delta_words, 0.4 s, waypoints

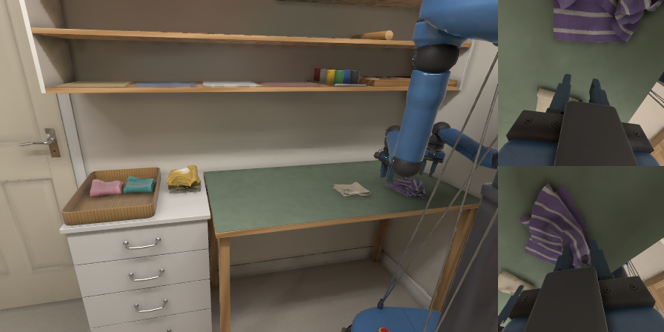R 890 524 1295, -5 100 3, 88 6 -48, 31. L 684 536 1271, 5 100 7, 24 5 -97, 35. Base. Camera 620, 1 36 93, 100 -2 0

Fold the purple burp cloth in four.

R right 22 down 7 away 34 tipnear 3 cw 26 L right 13 down 4 away 27 tipnear 2 ccw 1 tipleft 1 close 4 B500500500
